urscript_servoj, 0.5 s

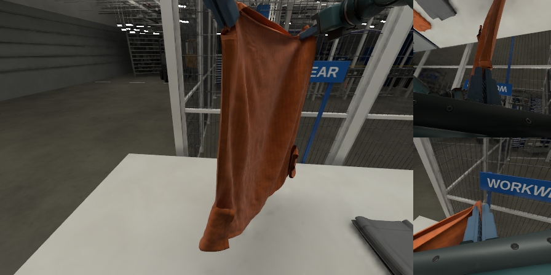R joints 133 41 -111 60 109 -40 172, 693 -298 1503, 92 25 -29, 31 -93 20, 3. L joints 128 20 -62 87 105 -91 40, 383 -25 1501, 46 -51 -73, 69 72 -7, 3. Torso joints 500. Base. Head 0 28. Camera 121 1 1456, 88 0 -47, 0 -100 0
servoj([2.3191, 0.7107, -1.9305, 1.0440, 1.9016, -0.7029, 3.0099]) # right
rq_move(249) # right
servoj([2.2369, 0.3448, -1.0813, 1.5196, 1.8306, -1.5868, 0.6958]) # left
rq_move(247) # left
set_torso([0.500])
set_base([0.000, 0.000, 0.0000])
set_head([0.0010, 0.4884])

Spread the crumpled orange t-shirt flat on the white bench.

servoj([2.3201, 0.7125, -1.9310, 1.0455, 1.9006, -0.7023, 3.0105]) # right
rq_move(253) # right
servoj([2.2390, 0.3424, -1.0813, 1.5161, 1.8305, -1.5881, 0.6963]) # left
rq_move(254) # left
set_base([-0.028, -0.079, 0.0964])
